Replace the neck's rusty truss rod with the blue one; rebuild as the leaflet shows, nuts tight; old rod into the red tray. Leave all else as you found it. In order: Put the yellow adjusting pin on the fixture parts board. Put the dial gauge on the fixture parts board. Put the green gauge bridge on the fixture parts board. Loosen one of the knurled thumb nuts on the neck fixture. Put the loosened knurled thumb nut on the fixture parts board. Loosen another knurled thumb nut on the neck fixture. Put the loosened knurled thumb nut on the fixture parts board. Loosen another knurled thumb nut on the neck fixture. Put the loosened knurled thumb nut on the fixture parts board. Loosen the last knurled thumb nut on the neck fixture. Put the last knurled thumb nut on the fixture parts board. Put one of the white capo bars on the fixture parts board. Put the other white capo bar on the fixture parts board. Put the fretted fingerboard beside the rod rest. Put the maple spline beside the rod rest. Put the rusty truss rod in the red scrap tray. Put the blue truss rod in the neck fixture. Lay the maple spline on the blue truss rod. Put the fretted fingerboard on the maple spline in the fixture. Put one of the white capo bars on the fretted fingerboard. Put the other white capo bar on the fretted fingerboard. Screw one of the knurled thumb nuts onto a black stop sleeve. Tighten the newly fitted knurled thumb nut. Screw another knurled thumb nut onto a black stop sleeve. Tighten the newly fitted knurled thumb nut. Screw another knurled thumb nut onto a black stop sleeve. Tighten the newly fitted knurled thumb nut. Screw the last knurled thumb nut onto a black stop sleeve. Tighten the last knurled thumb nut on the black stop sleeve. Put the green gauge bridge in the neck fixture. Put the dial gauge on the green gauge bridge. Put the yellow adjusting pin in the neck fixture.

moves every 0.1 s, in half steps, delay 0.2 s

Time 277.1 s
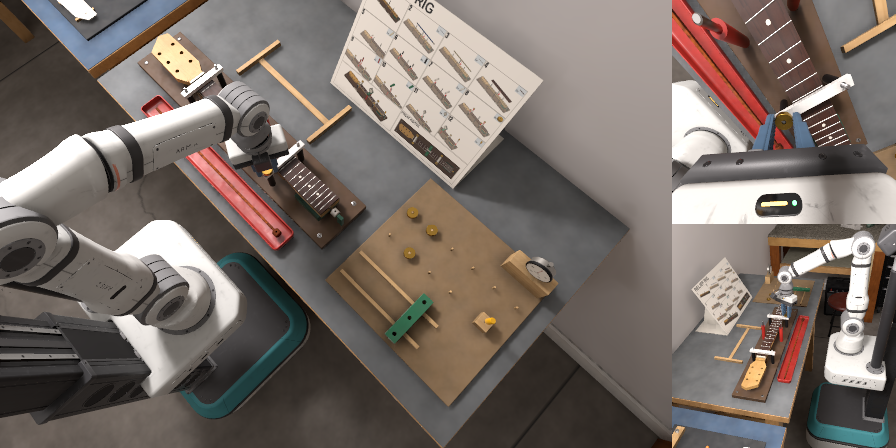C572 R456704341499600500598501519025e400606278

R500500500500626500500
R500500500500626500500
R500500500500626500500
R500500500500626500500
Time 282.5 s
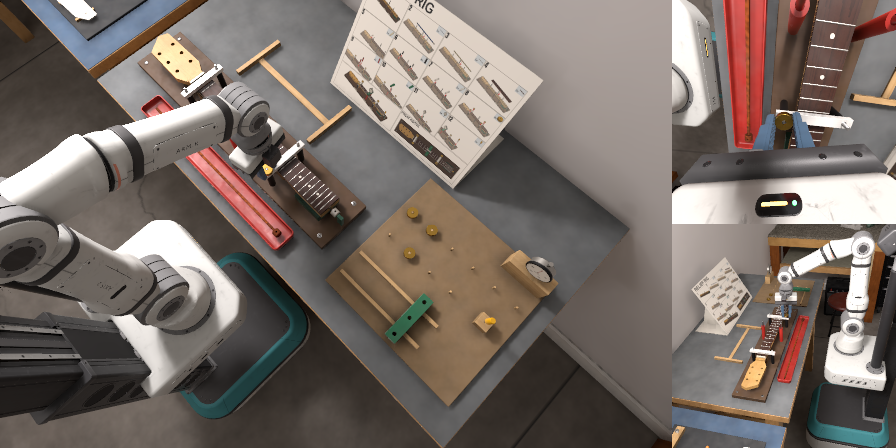C572 R456704341499600499565501576025e400606278

R500500500500626500500
R500500500500626500500
R500500500500628500500
R500500500500628500500
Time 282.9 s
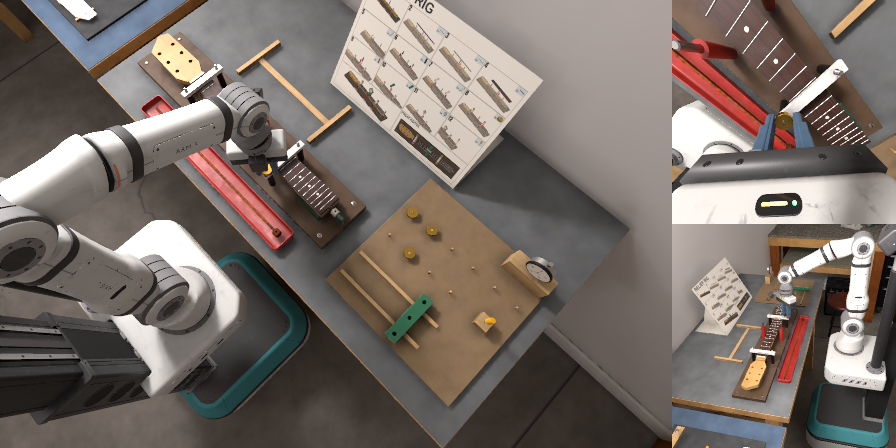C572 R456704341500600500600500497025e400606278

R500500500500626500500
R500500500500626500500
R500500500500626500500
R500500500500626500500
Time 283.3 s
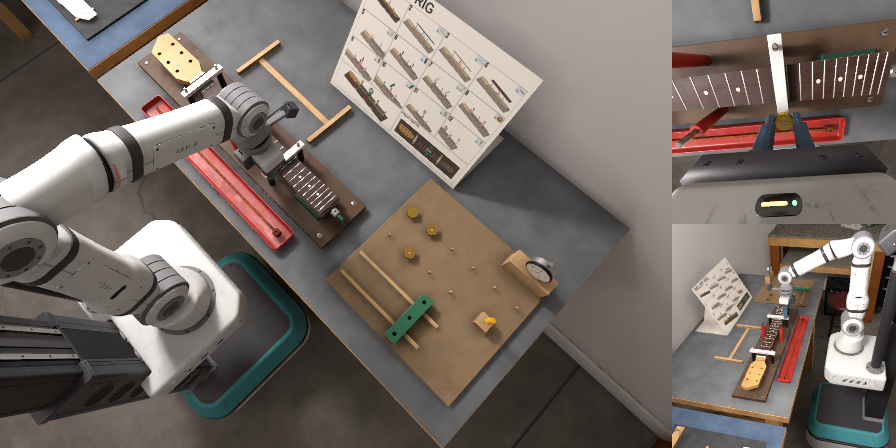C572 R456704341500600500560500420025e400606278

R500500500500628500500
R500500500500628500500
R500500500500626500500
R500500500500626500500
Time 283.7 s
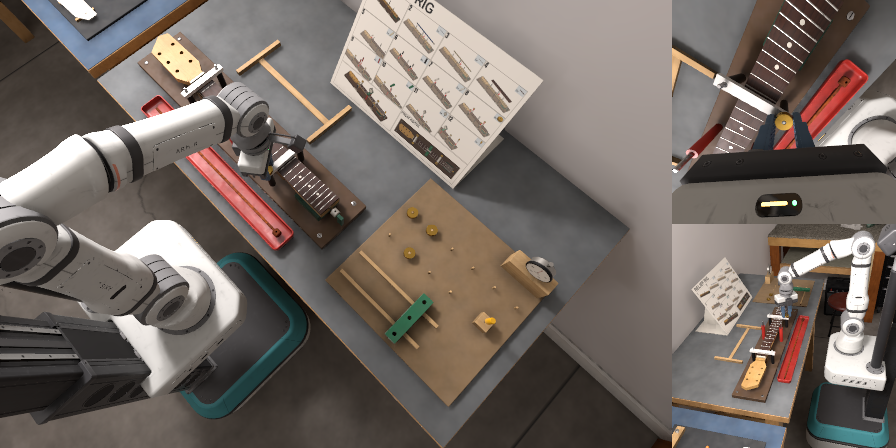C572 R456704341500600499474499403025e400606278

R500500500500626500500
R500500500500626500500
R500500500500626500500
R500500500500628500500
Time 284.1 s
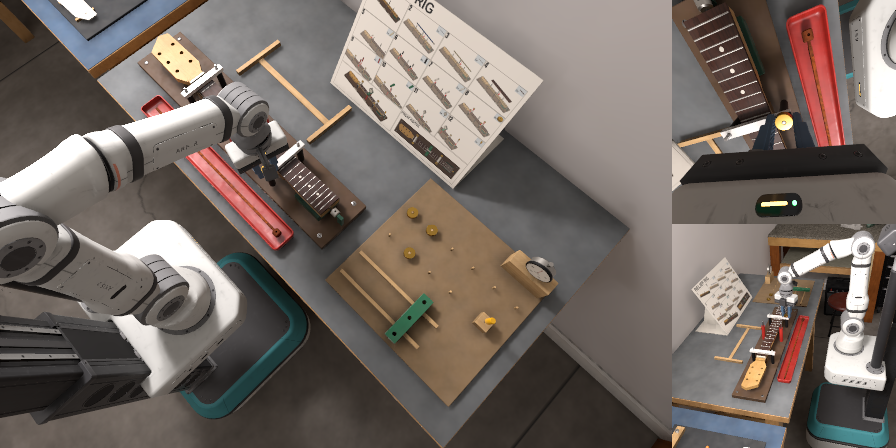C572 R456704341500600499409500460025e400606278

R500500500500620500510
R500500500500580500507
R500500500500526500500
R500500500500458500500
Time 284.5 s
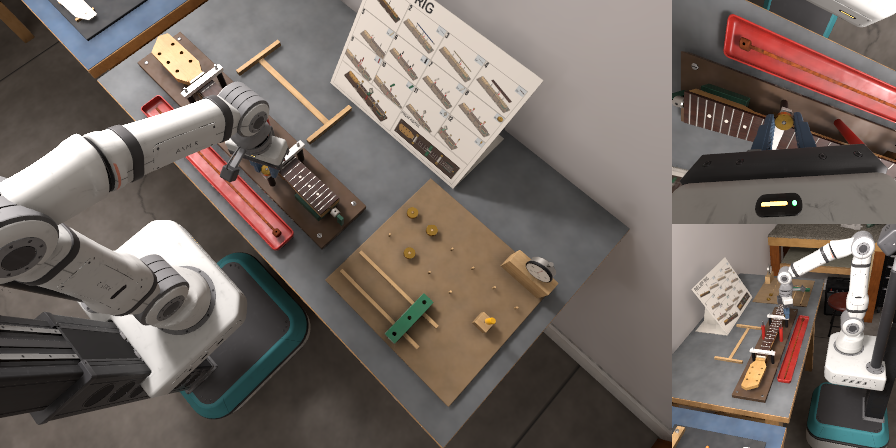C572 R456704341500600499409500542032e401606278

R500500500500406500500
R500498500500378500500
R500498500500374500500
R500500500500374500500
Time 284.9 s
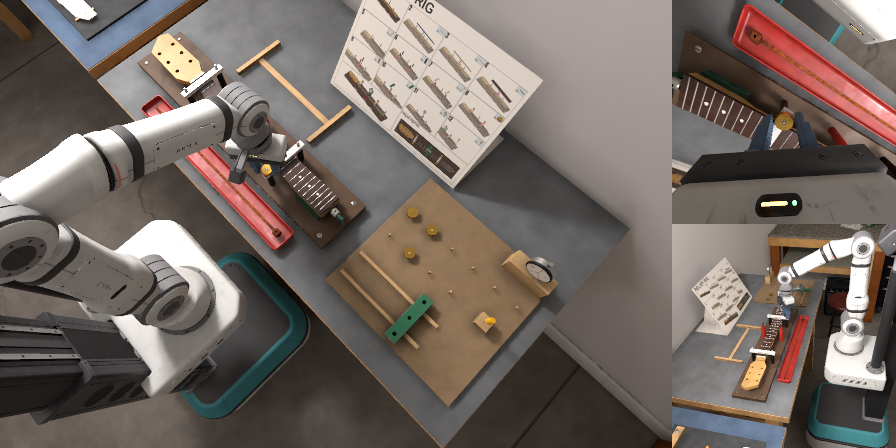C572 R456705341500600499400500507032e401606278

R500500500500374500500
R500500500500372500500
R500500500500372502500
R500500500500374502500
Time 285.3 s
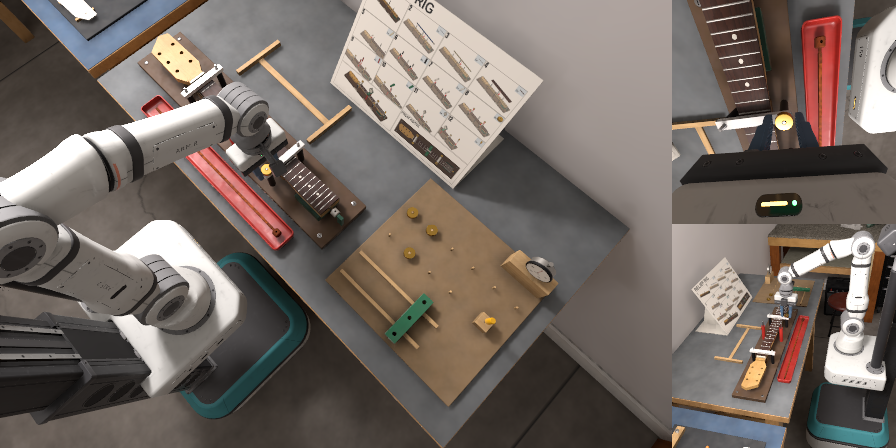C572 R456704341500600499432500426032e400606278

R500500500500374500500
R500500500500374500500
R500500500500374500500
R500500500500374500500
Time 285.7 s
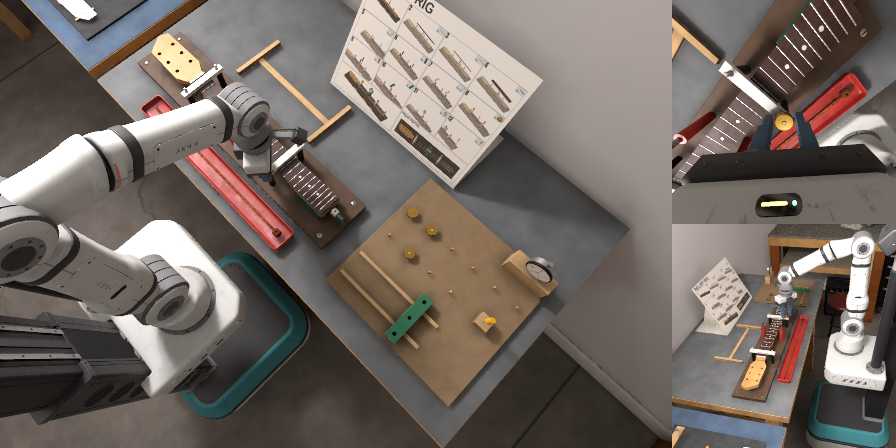C572 R456704341500600500516500401032e400606278

R500498498500372500500
R500498500500372500500
R500500500500374500500
R500500500500374500500
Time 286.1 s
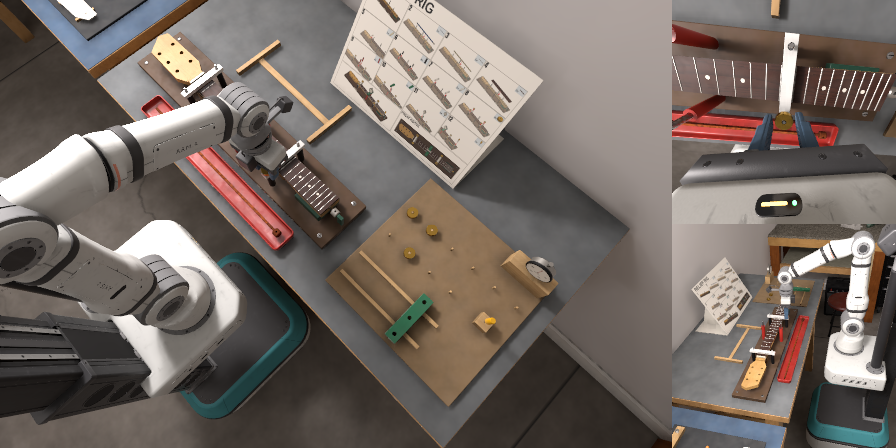C572 R456704341499600499587500451032e400606278

R500500500500374500500
R500500500500374500500
R500500500500374500500
R500500500500374500500
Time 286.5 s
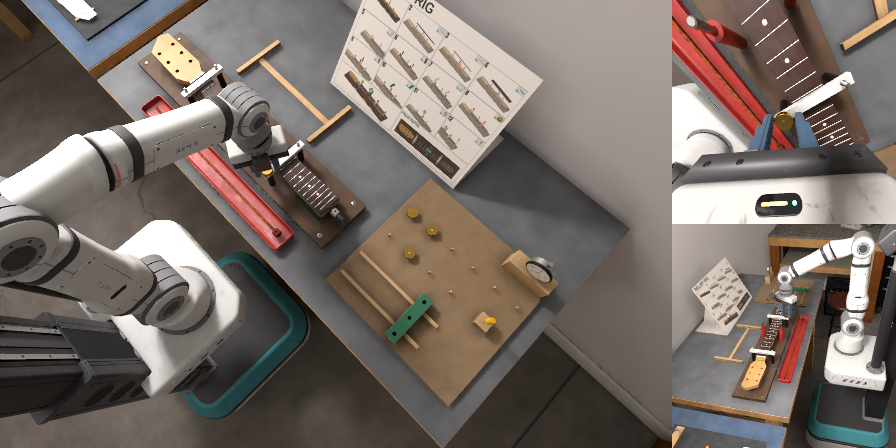C572 R456704341499600499593501537032e401606278

R500500500502374500500
R500500500502374500500
R500498500500372500500
R500500500500372498500
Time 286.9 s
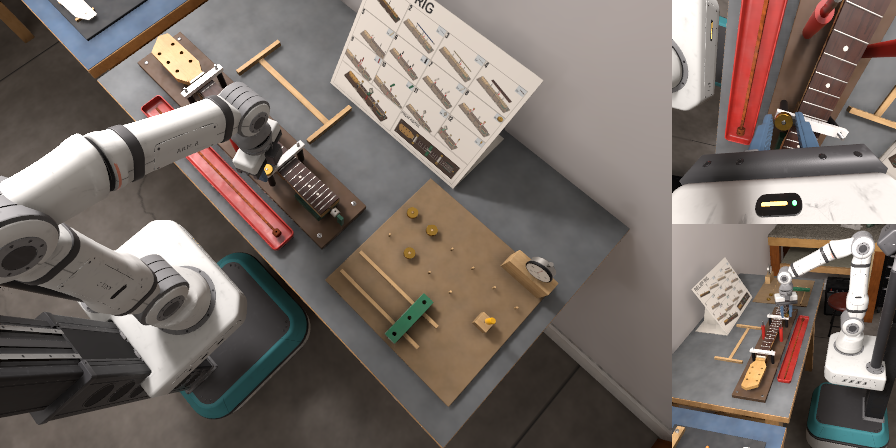C572 R456705341499600500529501596032e401606278

R500500500500382500468
R500500498500422500500
R500500500500474500500
R500500500500542500500
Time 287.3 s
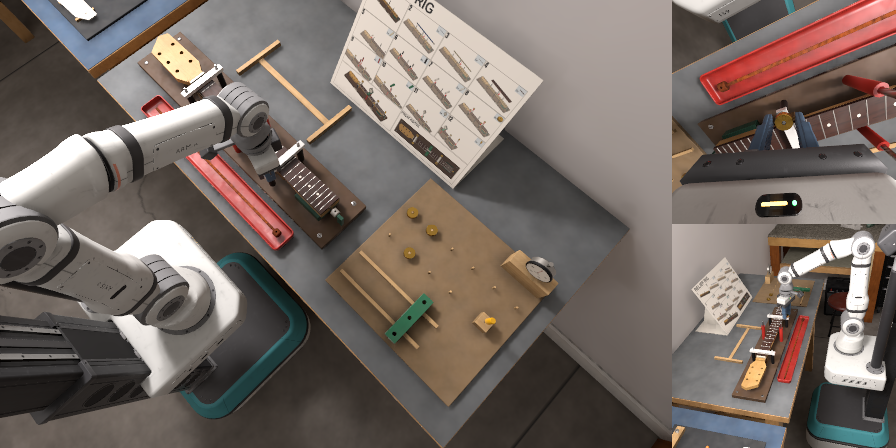C572 R456704341500600499447500585032e400606278

R500500500500594500500
R500500500500622500500
R500500500500626500500
R500500500500626500500
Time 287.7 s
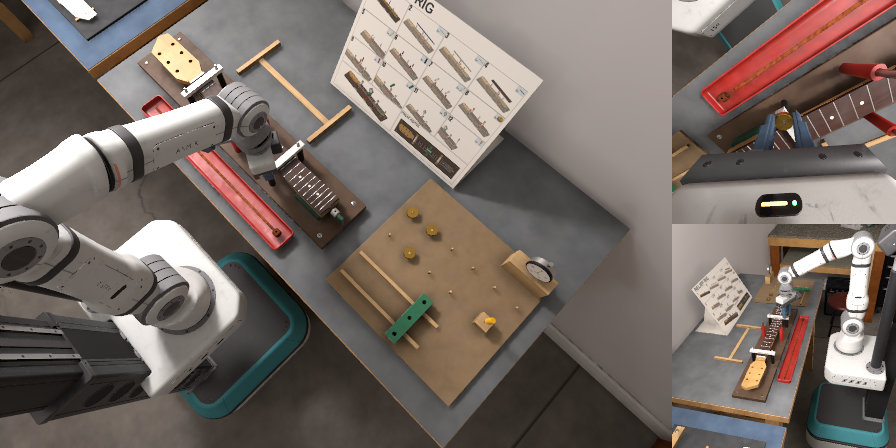C572 R456704341500600499481501598024e401606278

R500500500500626500500
R500500500500628500500
R500500500500628500500
R500500500500626500500
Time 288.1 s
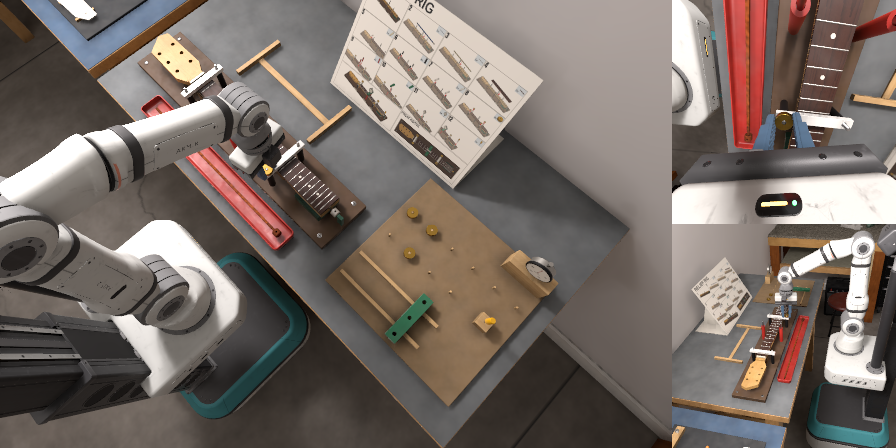C572 R456705341500600499565501576024e401606278

R500500500500626500500
R500500500500626500500
R500500500500626500500
R500500500500626500500
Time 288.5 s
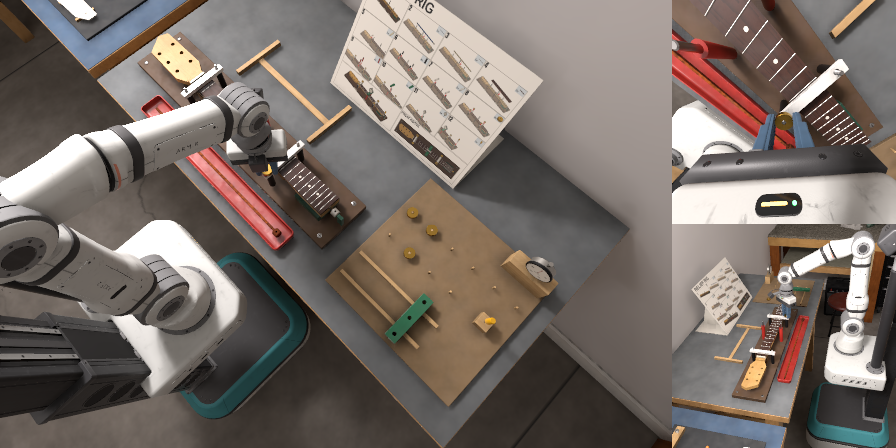C572 R456705341500600499600500496024e401606278

R500500500500628500500
R500500500500628500500
R500500500500626500500
R500500500500626500500
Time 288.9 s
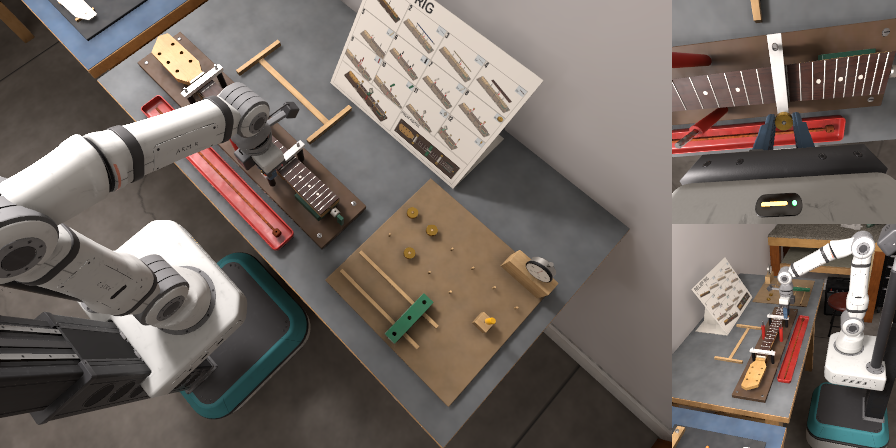C572 R456705341500600500559500419024e400606278

R500500500500626500500
R500500500500628500500
R500500500500628500500
R500500500500628500500
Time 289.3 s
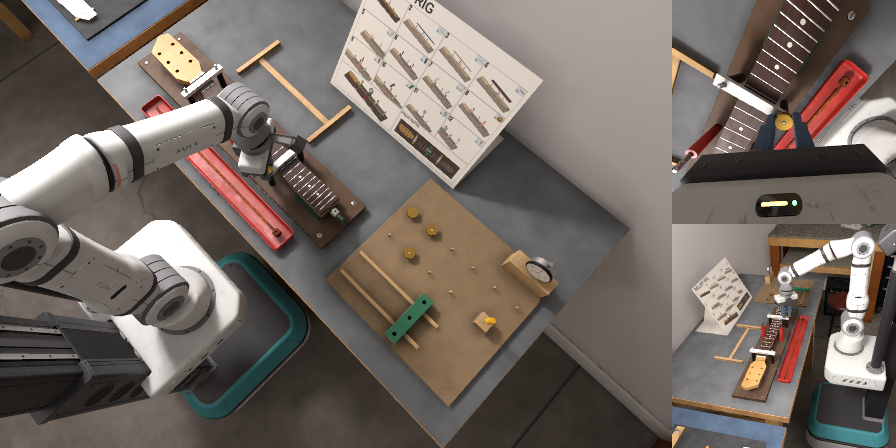C572 R456705341500600499475499403024e400606278

R500500500500628500500
R500500500500630500500
R500500500500630500500
R500500500500628500500
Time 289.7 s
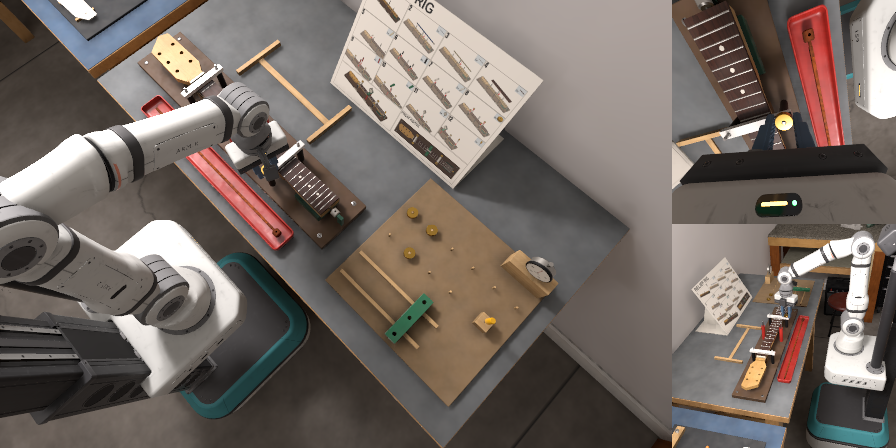C572 R456705341500600499409499459025e401606278

R500500500500622500500
R500500500500578500500
R500500500500534500500
hold
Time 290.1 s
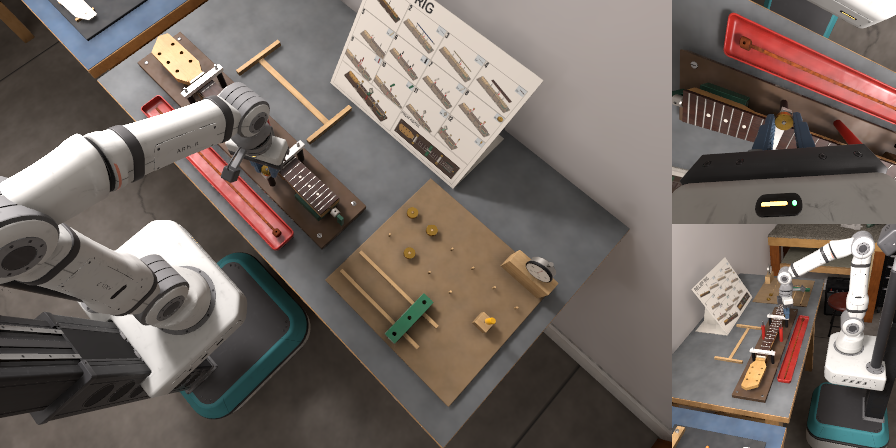C572 R456705341500600499409500541025e401606278

hold
R500500500500502500511
R500498500
hold
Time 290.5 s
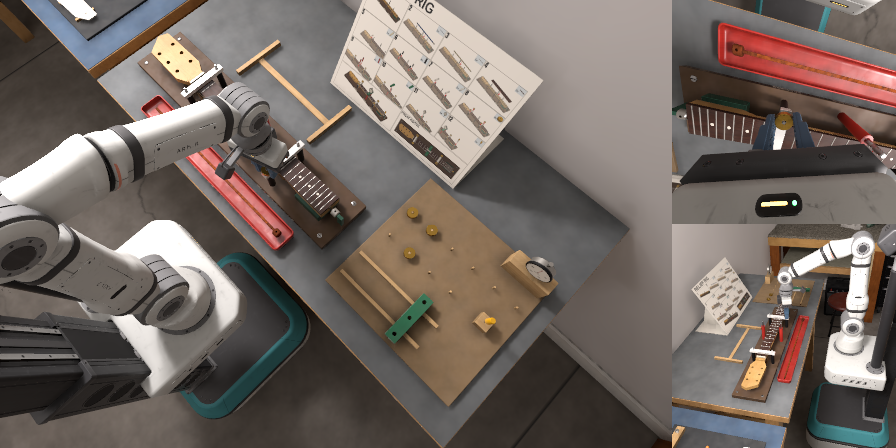C572 R456705341500600499412500547025e401606278

hold
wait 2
R502484500500498500500
R508468497500490500500
R527462493500472500500
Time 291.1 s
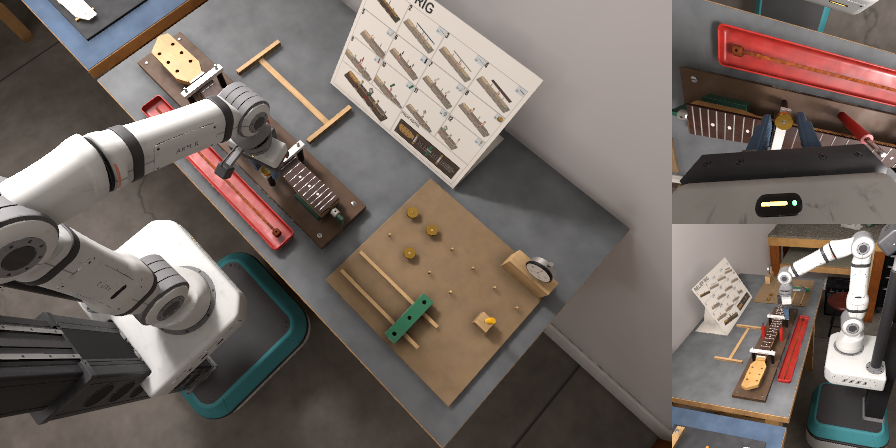C572 R456704341500600499412500547036e401606278

R549470489500452500504
R571490484500430500500
R582508479500414500500
R590518478500408500500
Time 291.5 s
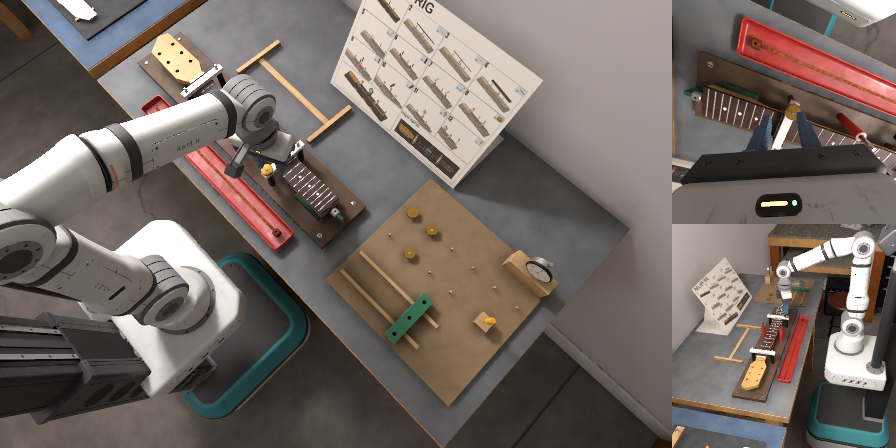C572 R461698340499600499405500530036e401606278

R590520478500408498500
R590520478500406498500
R590518478500406498500
R590518478500406500500
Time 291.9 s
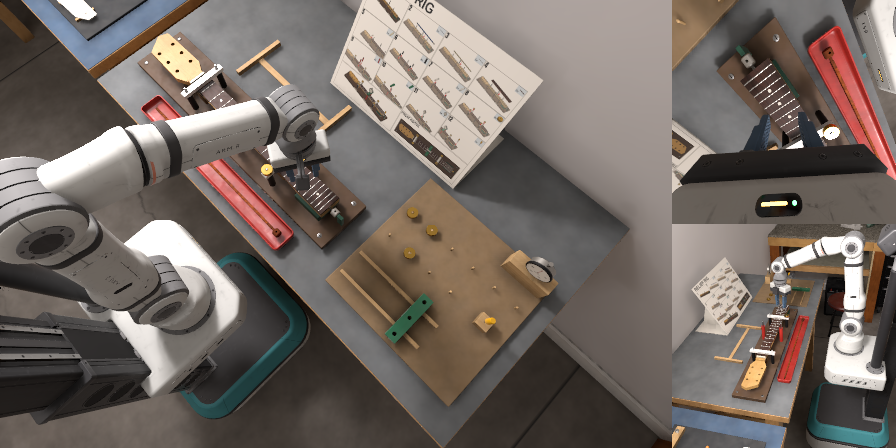C572 R479701336499600500405499469040e410607285

R590518478500406498500
R590518478500406498500
R590518478500408498500
R590520478500408500500
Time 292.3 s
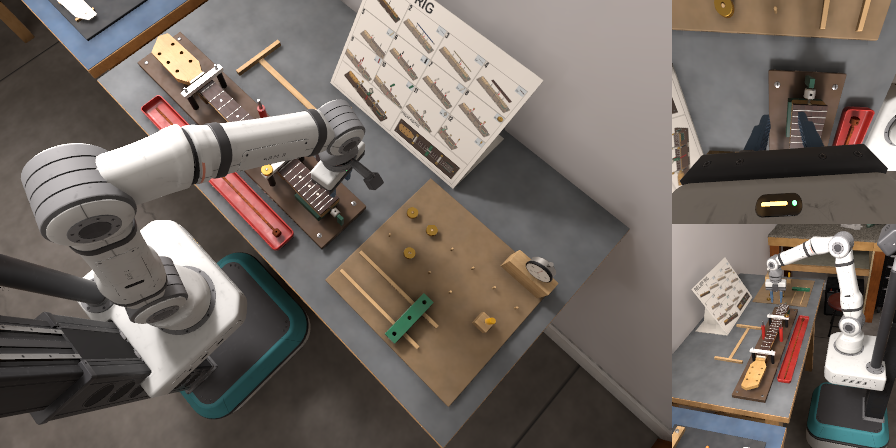C572 R497704332499600500444499417040e423610290

R590520478500406498500
R590518478500406498500
R588518479500408498500
R584522481500412500500
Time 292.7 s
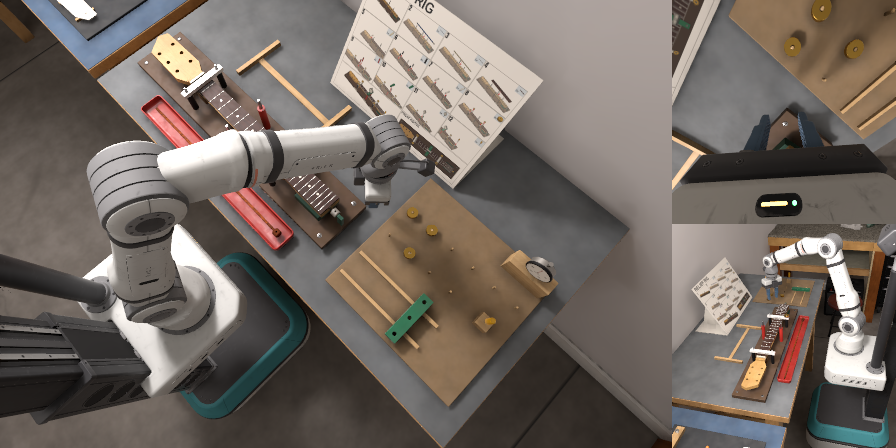C572 R516709327499600500507500400040e437615293

R577526482500420498500
R553530488500444498500
R527530493500470498500
R510520497500488500500
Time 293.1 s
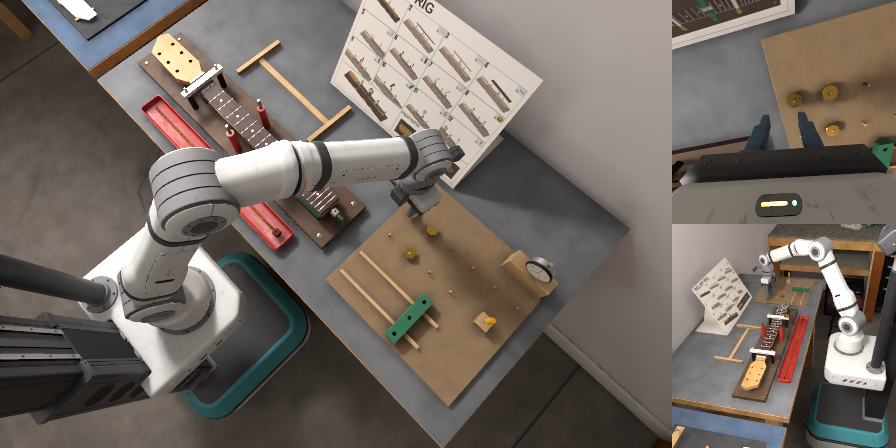C572 R533713323499600500564501423040e451622295

hold
hold
R500498500500500498500
hold
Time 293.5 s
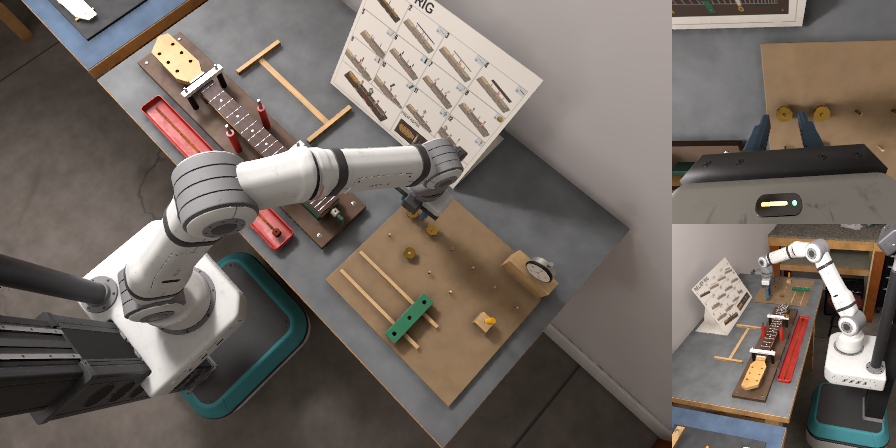C572 R537717322499600500574501433040e455625295

hold
R498510500
R498520500
R500524500
